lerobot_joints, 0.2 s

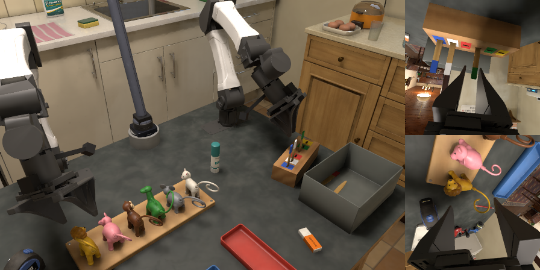R joints -10 -24 127 45 83 37, 324 -299 125, 53 3 -85, 59 71 39, 75. L joints 10 -31 140 26 112 20, 338 302 111, 71 26 -66, -34 94 0, 24. Camera 852 -360 637, -68 47 -56, 57 82 0
{"right_j1.pos": -9.7, "right_j2.pos": -24.1, "right_j3.pos": 127.2, "right_j4.pos": 45.4, "right_j5.pos": 83.4, "right_j6.pos": 36.9, "right_grip.pos": 100, "left_j1.pos": 9.6, "left_j2.pos": -31.1, "left_j3.pos": 140.0, "left_j4.pos": 26.2, "left_j5.pos": 111.7, "left_j6.pos": 20.4, "left_grip.pos": 32}

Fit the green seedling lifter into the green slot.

{"right_j1.pos": -9.7, "right_j2.pos": -24.1, "right_j3.pos": 127.2, "right_j4.pos": 45.4, "right_j5.pos": 83.4, "right_j6.pos": 36.9, "right_grip.pos": 100, "left_j1.pos": 6.2, "left_j2.pos": -31.6, "left_j3.pos": 140.7, "left_j4.pos": 25.5, "left_j5.pos": 108.7, "left_j6.pos": 17.9, "left_grip.pos": 32}
